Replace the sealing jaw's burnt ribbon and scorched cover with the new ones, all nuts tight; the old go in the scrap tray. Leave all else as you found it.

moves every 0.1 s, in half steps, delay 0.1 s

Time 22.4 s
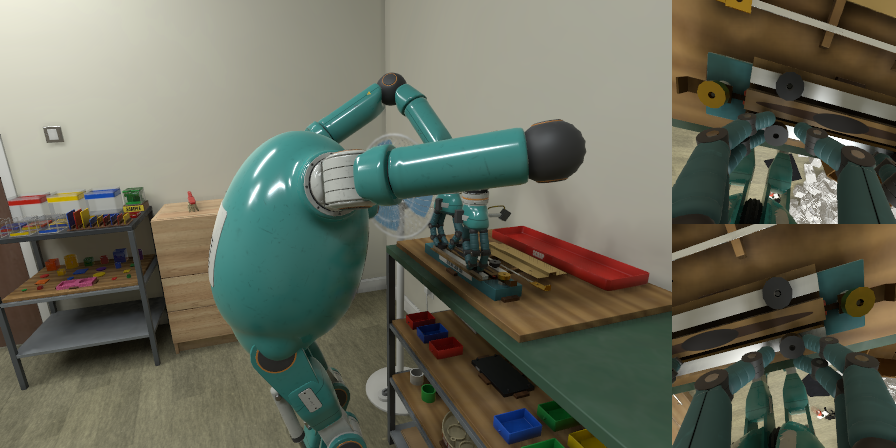C516 R581592469499600500504500400025t500481645i512525648m488521647e579519394 L573592503500600500545500411025t500519645i512479647m488475647e542485550

R522500464i500495499 L464502523
R467504467i500499500m500495499 L519502545i500505499m500501500
R430498492m500499499 L561500539t500501500i500501499
R436502518 L563500513t500496499
R482502537t500509498 L529502474t500493498
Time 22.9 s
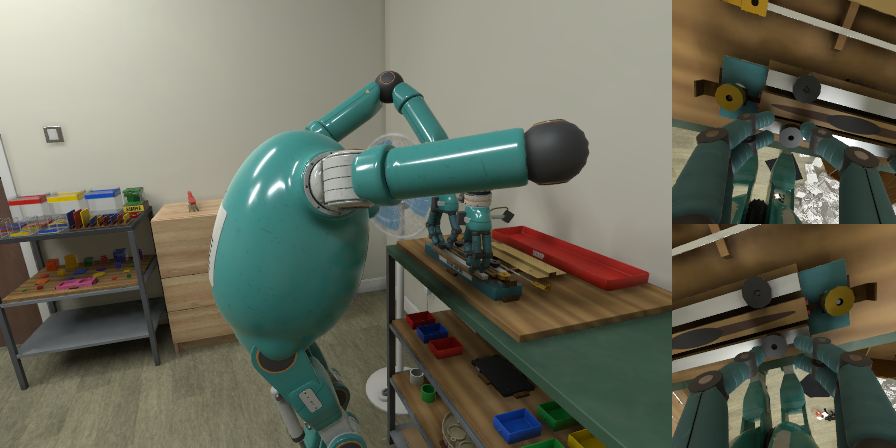C516 R576592465500600501504501400024t500478646i512519647m488518646e578519391 L576593508500600499545500411023t500522646i512482646m488482646e541485553

R537500532t500503499 L480498453i500499500
R571500512t500501500m500500501e505498513 L441500459t500499500
R557500482i500490498 L440502490m500509498
R524498463m500492499 L465502525i500507499m500504499
R465502467i500498500 L519500545m500501500e494500534
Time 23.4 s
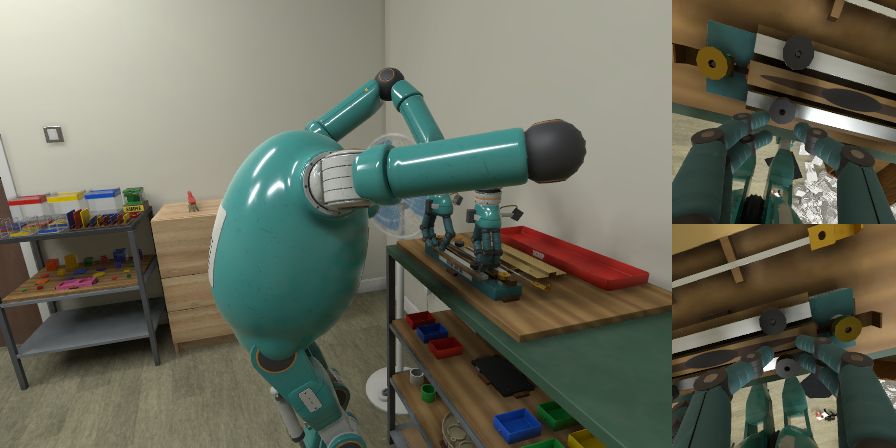C516 R586592466500600501504501400023t500481645i512519647m488521647e579519393 L567592503500600500545500410023t500520645i512479647m488481646e540482548

R430500490t500499500m500499499 L561498539t500501500e509520527
R436502518t500505499i500501500 L563500513t500496499e518528506
R480502538t500509498 L529502474t500492498e518520479
R535500533t500504499 L480500453t500497499e504496464
R571500512t500501499 L441498459t500499500e488474466
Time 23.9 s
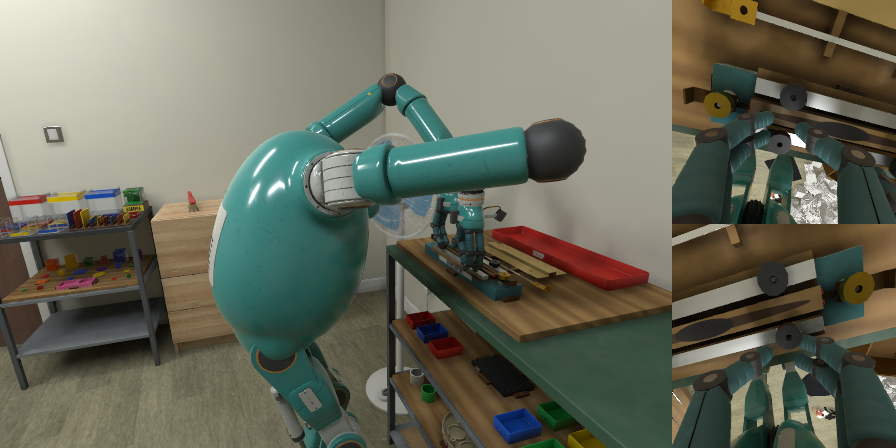C516 R577592468500600501504501400025t500480646i512526648m488519646e579518393 L576592505500600500545500411025t500520645i512481646m488476648e542486551

R557500482t500499500i500490498 L440502492m500509498e481470490
R524498463i500494499m500493499 L467500525m500504499
R465502467i500498500 L521500544i500504499m500501500
R430500490 L559500539i500501500
R436502518t500506499i500501500 L563500511t500496499
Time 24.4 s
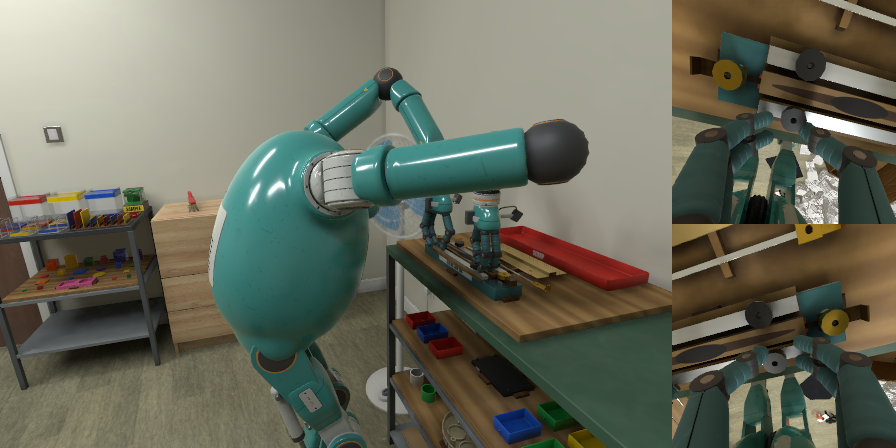C516 R579591464500600502504502400030t500472647i512518647m488519646e577518389 L573592508500600499544499410029t500527647i512481646m488481647e540483553

R480502538t500510498 L531502476t500492498
R537500532t500504499 L480500453t500497499
R573500511t500501500e505498513 L441500459t500499500
R557500482t500499500i500490498 L442500491m500508498
R520498462 L467502525t500501500i500507498
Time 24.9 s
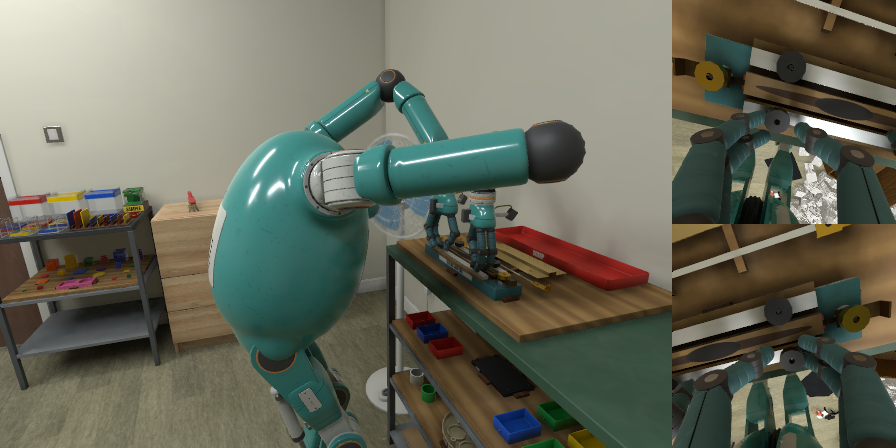C516 R585591468500600501504501400026t500481645i512522647m488525648e580519395 L569592501500600500544500410025t500520645i512475648m488479647e541483548

R463500468i500498500m500495499 L519500545i500504499m500501500e495502532
R430500492m500499500 L559500539
R438504517t500505499i500501500 L561500512t500496499
R482504537t500508498 L528502473t500493499
R537500532 L480500453t500497500
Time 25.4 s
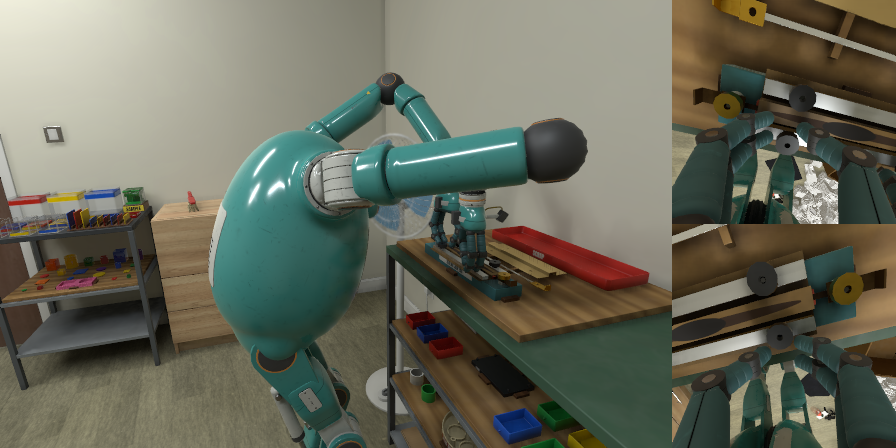C516 R576591468500600501504501400024t500479645i512522647m488519647e579519393 L577592506500600500545500411024t500521645i512481646m488479647e542485551

R571498512t500501500 L441500459t500499500m500502499
R555500482i500491498 L442500491m500508498
R520500462i500495499m500491498 L469502526
R465502467t500499500i500498500 L520502547m500501500
R430500490m500498499e493488489 L559500539i500501500e511520530
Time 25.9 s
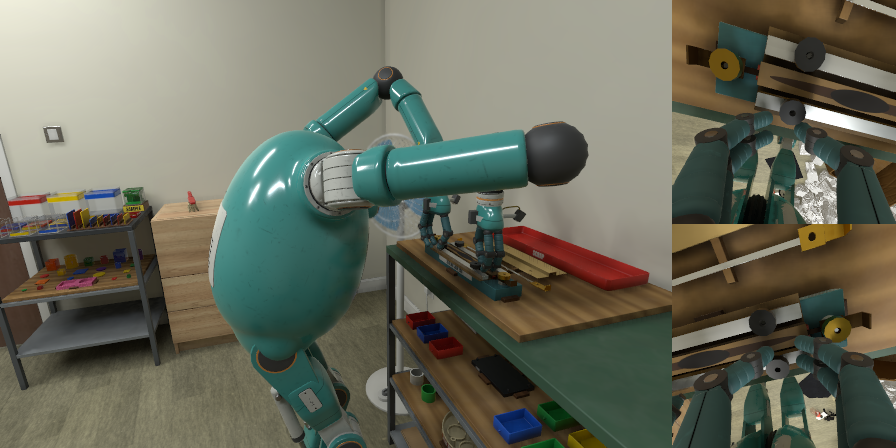C516 R584591464501600502503502400025t500477646i512519646m488519646e577519389 L569592506500600499544499410026t500524647i512481647m488481646e539482552

R436504518t500503499 L561500512
R480504536t500507498m500501500 L531502476t500492498
R518500522t500502500 L495500470t500498499
R536500495 L466502488
R529500491 L470500495t500501500m500506499
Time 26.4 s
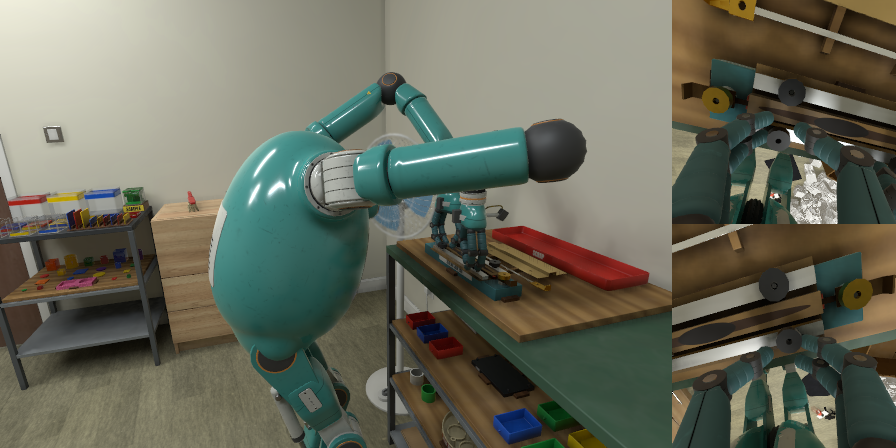C516 R578591467500600501504501400024t500480645i512524648m488519646e579519394 L575592505500600500545500410024t500519645i512481647m488477648e542485550

Ri500495499
Ri500498500 Lm500501500
Ri500499500
Ri500501500
Rt500503500i500497500m500499501 Lt500498500i500503500m500503500
R500500500500498500500t500505500i500495500m500496501 L500502500500498500500t500496501i500505500m500506500
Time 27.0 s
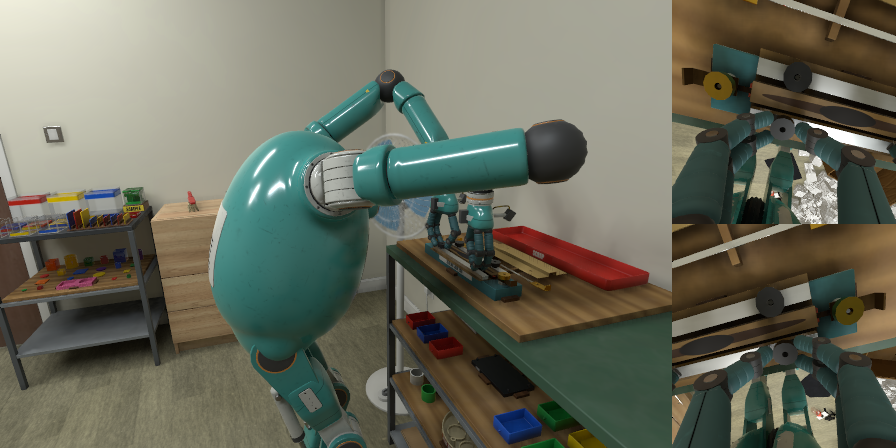C516 R581591467500600501504501400022t500480646i512519647m488519646e579519392 L572592504500600500545500411022t500520645i512481647m488481647e540483550

R500502500500494500500t500505500 L500502500500494500500i500505500
R500502500500492500500t500500499i500500499m500494500 L500500500500492500500t500499499i500502499m500502499
R500502500500488500500t500506498i500496498m500496498 L500500502500490500500t500493496i500506497m500506497
R500502500500454500500t500512495i500491496m500492496 L500502502500456500500t500487494i500510496m500510496
R498500500500412500500t500515495i500490497m500492496 L502502501500412500500t500484493i500512495m500512495
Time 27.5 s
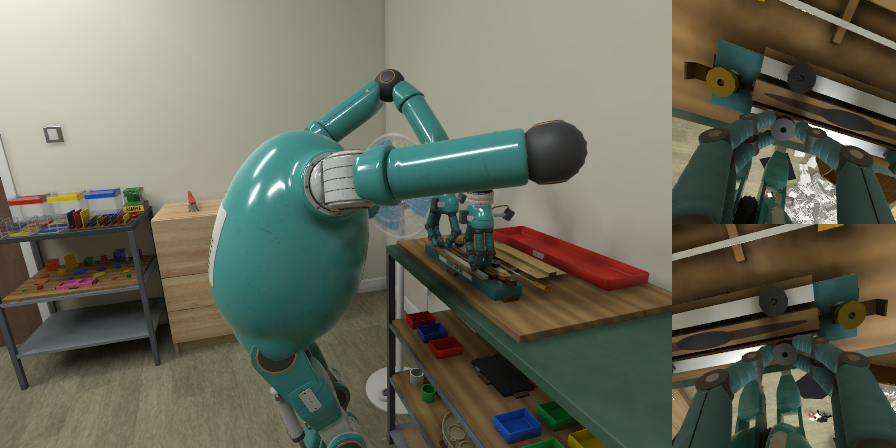C516 R581591467500600501522501403017t500482646i512516646m488517647e579519392 L572592505500600499560500420017t500518645i512484646m488485646e540482548

R498498500500390500500t500513495e500498500 L500498500500388500500i500511496e484472452
R498494500500386500500t500514494i500489496m500490496 L500494502500386500500t500485494i500511496
R500494498500422500500t500515494i500488496m500488496 L500494502500424500500
R500500498500470500500t500515493i500487495 L500498502500470500500
hold
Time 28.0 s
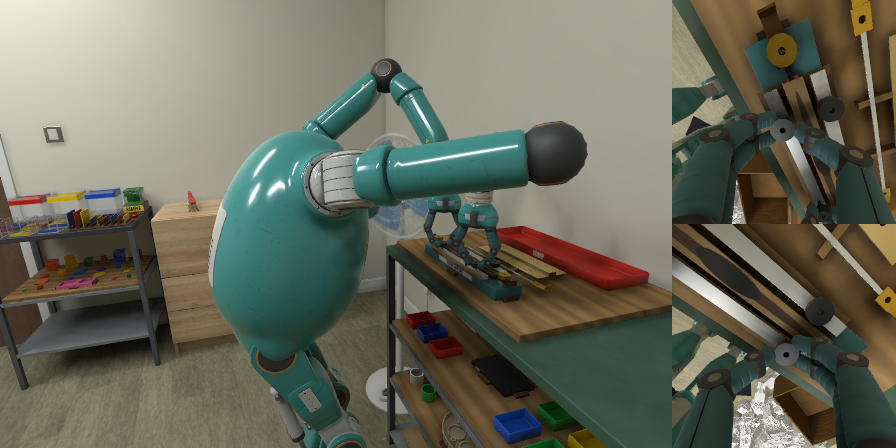C516 R580591467500600501584501445016t500484645i512516646m488517646e579519392 L572591505501600499599499484016t500517645i512484646m488485646e537477540

hold
R500480500500530500500 L500482500500538500500e504508534
R501464496500562500500 L499466504500576500500e501508564
R505472468500572500500 L488472534500590500500
R509492434500572500500 L474492564502590500500
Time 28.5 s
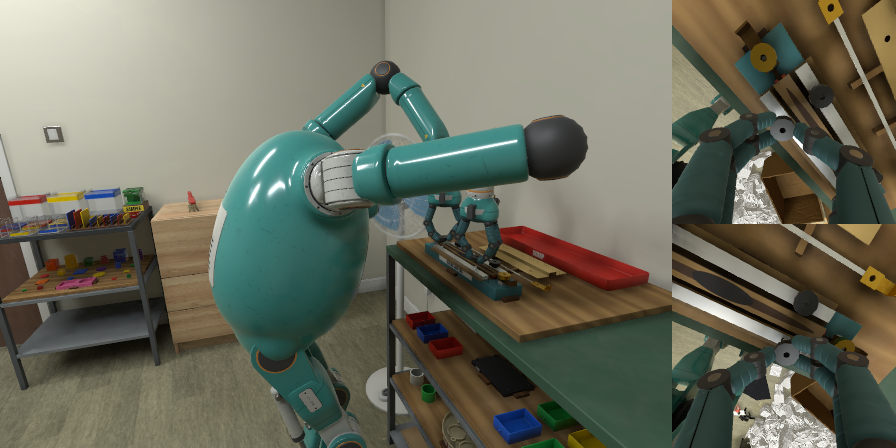C516 R581586464500600501558501419016t500484645i512516646m488517647e576516389 L571586508500600499582499442016t500517645i512484646m488485646e536477551

R511500411500572500500 L466500580500590500500
R513500400500572500500e436484417 L463500591500590500500
R514500396500572500500e430484422 L462500598502590500500
R514504398498572500500e429488429 L464504595502590500500e450516599
R511524411499570502500e442498446 L467524582500590502500e463542593
